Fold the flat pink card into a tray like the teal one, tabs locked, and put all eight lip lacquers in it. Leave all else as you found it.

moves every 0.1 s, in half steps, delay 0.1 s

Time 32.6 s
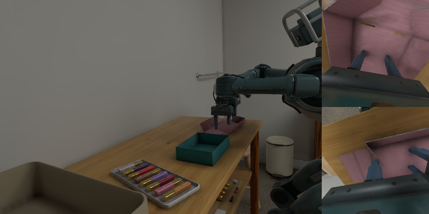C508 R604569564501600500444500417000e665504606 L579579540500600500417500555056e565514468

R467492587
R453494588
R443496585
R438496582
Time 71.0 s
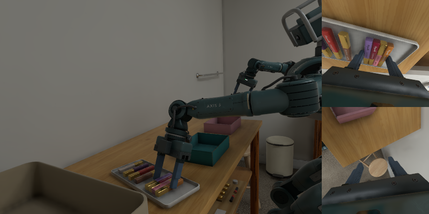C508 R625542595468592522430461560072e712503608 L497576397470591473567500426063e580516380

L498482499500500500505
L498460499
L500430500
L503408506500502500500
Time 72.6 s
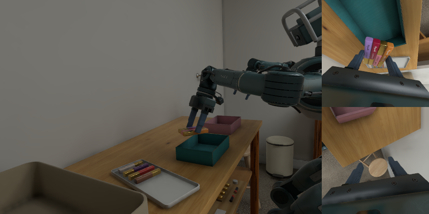C508 R625542595468592522430461560072e712503608 L531551457461592491523500403063e572510390

L565502610500526500500e459484571
L566500613500526500500
L565500610501526498500
L565502610501528498500
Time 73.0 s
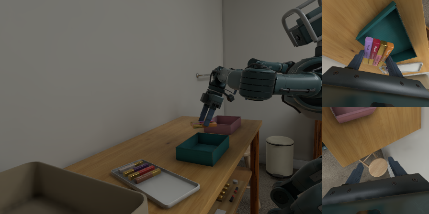C508 R625542595468592522430461560072e712503608 L544551479460591497506500400063e562507408

L565502610502528501500e475486599
L566500613502526501500
L566500613500526500500
L567500611501526498500
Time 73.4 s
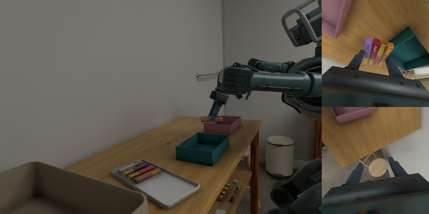C508 R625542595468592522430461560072e712503608 L560552506460591506484500401063e558505432

L567500611503526499500
L565500610502528501500e515494606
L565502610500528500500e525488607
L567500611500526500500
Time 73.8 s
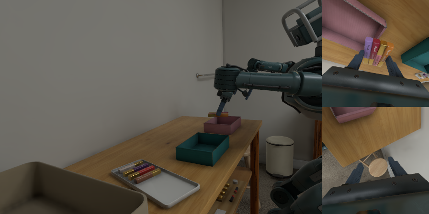C508 R625542595468592522430461560072e712503608 L574552531463592514464500407063e561503456

L567502611502526501500
L563506606503526499500
L548524581503520499500
L531538550502512501500
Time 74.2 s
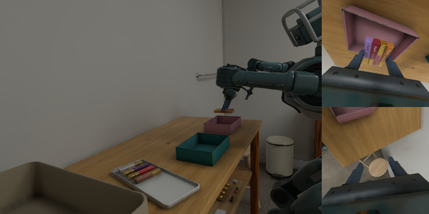C508 R625542595468592522430461560072e712503608 L588555553466592521448500415063e570505476

L512530523502506501500
hold
L498500499
hold
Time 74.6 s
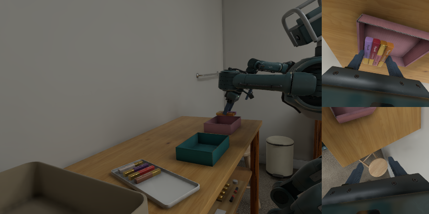C508 R625542595468592522430461560072e712503608 L589559556466591523446501416063e571508478

hold
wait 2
L499498497
hold
hold
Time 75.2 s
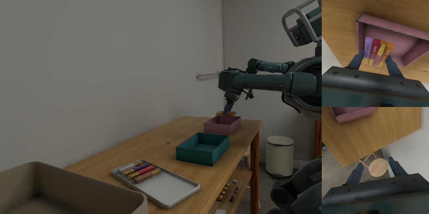C508 R625542595468592522430461560072e712503608 L589558555466591523446501416063e571508478

hold
L494516499
L488534497e496510495
L489552498
L496562500
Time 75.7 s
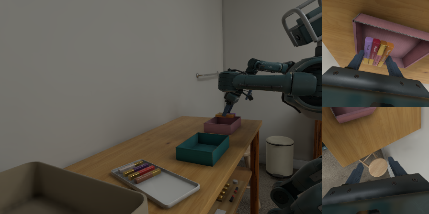C508 R625542595468592522430461560072e712503608 L587565555466591522446501416063e570510477

L500556500
L502542501
L502526501
L500516500
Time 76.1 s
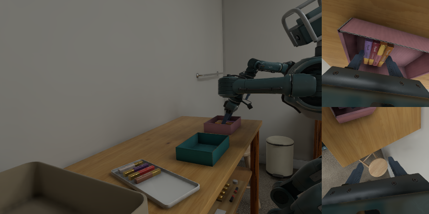C508 R625542595468592522430461560072e712503608 L587575555466591522446501416063e570516477

hold
L500502500
hold
hold
hold
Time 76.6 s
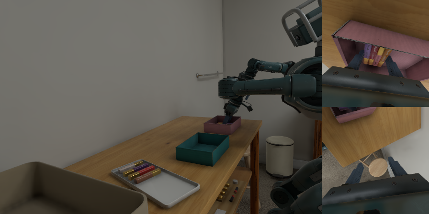C508 R625542595468592522430461560072e712503608 L587576555466591523446501416063e570516477

L500498500500502500510
L500496500500502500506
L500496500500500500500
L501492498
L500470500
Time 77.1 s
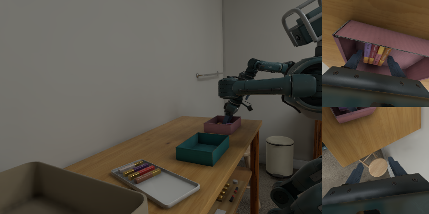C508 R625542595468592522430461560072e712503608 L587575555466591523445501416073e570516477

L498444499
L497420498e499450495
L493408491498498499500
L471418467498490499500
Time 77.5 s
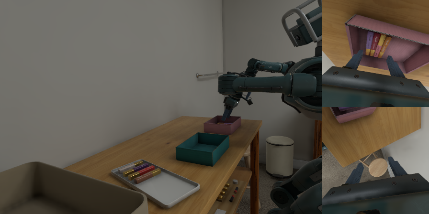C508 R625542595468592522430461560072e712504608 L587559554466591522446501416069e570507476

L448442439497482501500
L428470421496478500500
L422490412496476500500
L418500406496472500500e469498415
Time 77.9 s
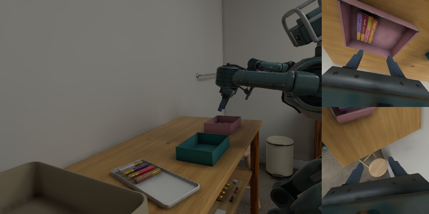C508 R625542595468592522430461560072e712504608 L573551538464592515459499409069e563504461

L418502406496472500500e474498413
L418502406496474500500e482496413
L418502406496474500500
L418500406496474500500
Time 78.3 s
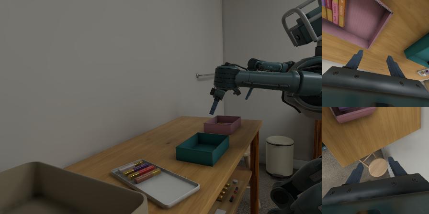C508 R625542595468592522430461560072e712504608 L557551520462592506476497403069e559503442

L420500407496474500500
L419500409496472500500
L419500409495472501500e504502433
L420500407495474501500e508498435
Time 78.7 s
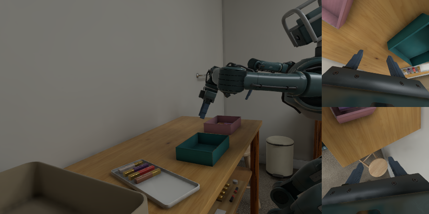C508 R625542595468592522430461560072e712503608 L537551497462592494499493400069e559505425

L420500407496474500500e510500439
L420500407496474500500
L420500407496474500500
L420500407496474500500
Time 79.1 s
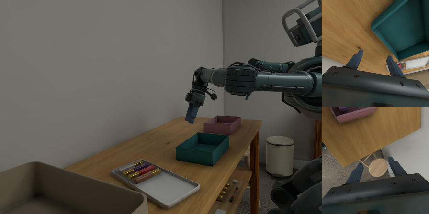C508 R625542595468592522430461560072e712503608 L522551479464592485516490402069e561506413

L420500407496474500500
L421500410496474500500e508496479
L421498410495472501500
L421498410496474502500
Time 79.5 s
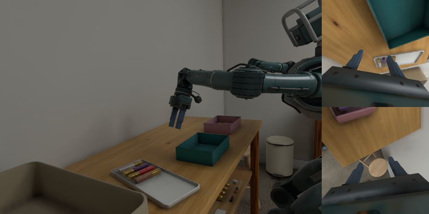C508 R625542595468592522430461560072e712503608 L505551458469592476535487407069e562506409

L420500407497474501500
L420500407496474500500
L423500411495474501500
L430504422496478502500
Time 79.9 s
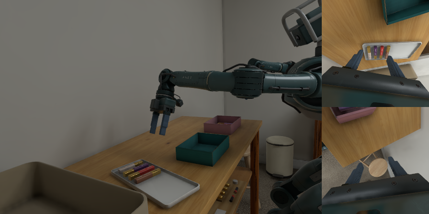C508 R625542595468592522430461560072e712503608 L488551437476591467553484417069e561507412

L438508431496480502500
L447518444497484501500
L464540463497490501500
L480548479497494501500
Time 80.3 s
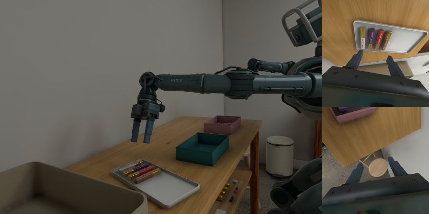C508 R625542595468592522430461560072e712503608 L475556422481591462565483426069e558510424

L491530492
hold
hold
L499500502
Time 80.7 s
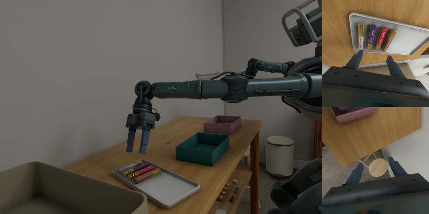C508 R625542595468592522430461560072e712503608 L474560421481590461566482427069e558512426

hold
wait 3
L499500502
hold
L501502503
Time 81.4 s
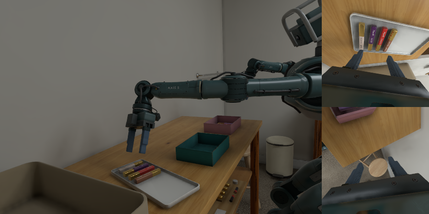C508 R625542595468592522430461560072e712503608 L474560421481590461566482427069e558512427

hold
L500500500
L498500499500500500540
L500508500500500500540
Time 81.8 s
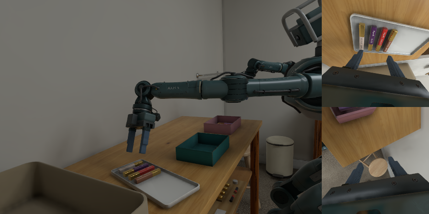C508 R625542595468592522430461560072e712503608 L474560421481590461566482427074e558512427

L503520502500500500540
L504532500
L504540500499500502500e502510480
L503540499
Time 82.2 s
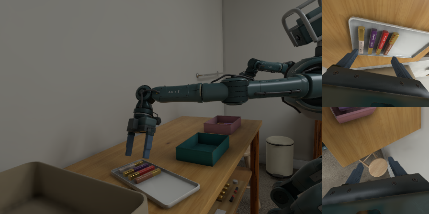C508 R625542595468592522430461560072e712503608 L475566422480590461566482427106e558514424

L502536501
L501530503
L500524500
L508516491
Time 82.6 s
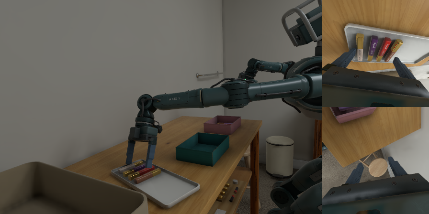C508 R625542595468592522430461560072e712503608 L475573422480590461566482427109e558517424

L515506483502500501500
L515504483508500507500
L507508492515500511500
L501512498518500513500
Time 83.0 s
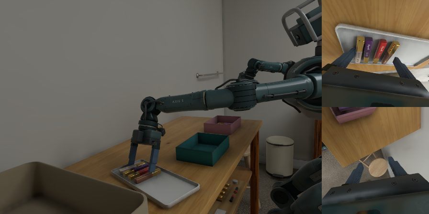C508 R625542595468592522430461560072e712503608 L477575419475591467567492426109e561517412

L500510500517500515500
L502506501510500511500
hold
hold
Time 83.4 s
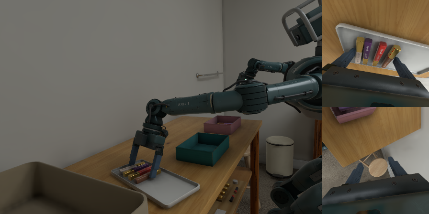C508 R625542595468592522430461560072e712503608 L477576419469591473567500426109e563518405

hold
hold
hold
hold
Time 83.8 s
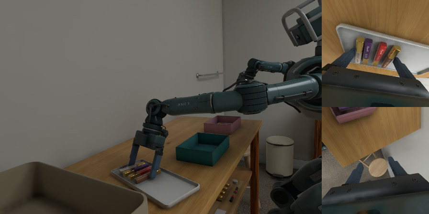C508 R625542595468592522430461560072e712503608 L477576419469591473567500426109e563518406

L498500499500500500460
L497500498500500500460
L498500496500500500460
L499500497500500500460
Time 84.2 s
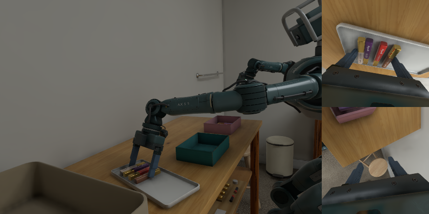C508 R625542595468592522430461560072e712503608 L477576419469591473567500425085e563518406

hold
L502500501
L503500502
L503500502
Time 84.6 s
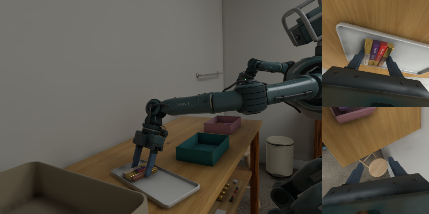C508 R625542595468592522430461560072e712503608 L477576419469591473567500426063e563518406

hold
L499496502
L498482499500500500505
L500462500
L502430501
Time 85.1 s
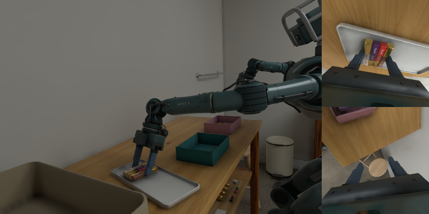C508 R625542595468592522430461560072e712503608 L477574419469591473567500426063e563516405

L505408507500502500500e502460497
L520406526500508500500
L541420549500516500500
L561454573500524500500
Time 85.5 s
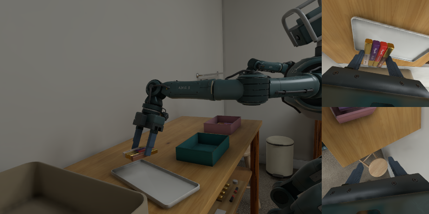C508 R625542595468592522430461560072e712503608 L480555423468591474563501423063e565509402

L576484591500530500500
L582500597499532497500e511494481
L583504600499530497500
L585504601501530498500
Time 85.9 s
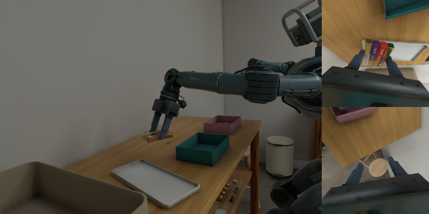C508 R625542595468592522430461560072e712504608 L498551445463591482543500410063e567508398

L585506601501532498500
L585504601501532498500
L584504602500532500500e487496527
L583504600500532500500e484490535
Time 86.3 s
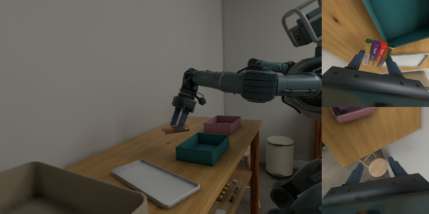C508 R625542595468592522430461560072e712503608 L516552467459591492520500402063e565508402

L583502600501532498500
L583502600501532498500
L583502600500532500500
L584502598500530500500e482490571
